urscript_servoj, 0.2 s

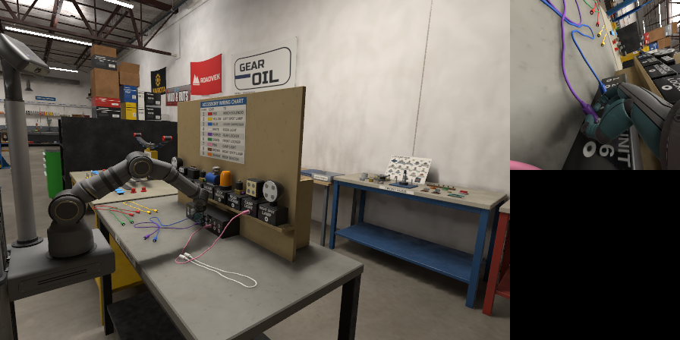R joints 12 52 12 77 52 48 -137, 605 92 906, 38 9 -92, 0 100 10, 4, tips 18 26 91, 15 49 91, 5 37 54. Torso joints 578. Base. Camera -27 -1086 1383, 63 76 -15, 77 -64 4
servoj([0.2032, 0.8991, 0.2055, 1.3502, 0.8990, 0.8291, -2.3893])
rq_move(243)
set_thumb([0.018, 0.026, 0.091])
set_index([0.015, 0.049, 0.091])
set_middle([0.005, 0.037, 0.054])
set_torso([0.578])
set_base([0.000, 0.000, 0.0000])

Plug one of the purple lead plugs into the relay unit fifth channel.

servoj([0.1963, 0.9177, 0.1978, 1.3134, 0.8914, 0.8355, -2.3744])
rq_move(255)
set_thumb([0.016, 0.045, 0.079])
set_index([0.019, 0.032, 0.081])
set_middle([0.005, 0.037, 0.053])
set_base([0.000, 0.000, -0.0002])
